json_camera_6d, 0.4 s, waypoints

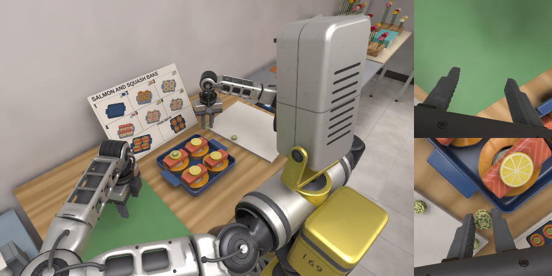R 1 -54 1060, -2 75 66, -97 15 -21, 23. L -227 193 735, -3 76 65, 18 -64 75, 62. Base. Camera 755, 3 -76 -65
{"right": {"position": [0.001, -0.054, 1.060], "rotation": [0.253, 0.643, -0.723, -0.967, 0.149, -0.206], "gripper": 0.023}, "left": {"position": [-0.227, 0.193, 0.735], "rotation": [-0.983, -0.138, 0.118, 0.180, -0.640, 0.747], "gripper": 0.062}, "base": [0.000, 0.000, 0.000]}

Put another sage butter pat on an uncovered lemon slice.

{"right": {"position": [-0.042, -0.005, 1.028], "rotation": [0.247, 0.642, -0.725, -0.969, 0.146, -0.201], "gripper": 0.019}, "left": {"position": [-0.227, 0.193, 0.735], "rotation": [-0.983, -0.139, 0.118, 0.180, -0.643, 0.745], "gripper": 0.062}, "base": [0.000, 0.000, 0.000]}
